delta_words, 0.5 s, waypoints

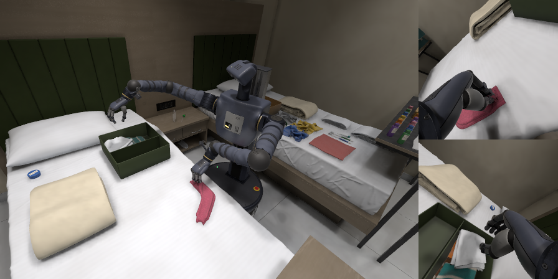R -494 596 1023, -8 99 -7, -76 -11 -64, 32, tips 15 23 124, 21 70 126, 4 70 125, -12 71 122, -27 73 109. L -15 829 813, -3 100 -3, 76 4 65, 0, tips 13 -41 124, 22 -49 125, 4 -50 126, -13 -47 122, -28 -49 109. Base. Camera 1437, 4 56 83, 100 -7 0

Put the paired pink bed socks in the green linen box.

R right 0 tipaway 0 open 1t500500500i500500500m500500500r500500500l500500500 L left 2 down 8 away 2 tipaway 0 open 1t502500497i500492500m500488500r499484501l498483501 B500500500
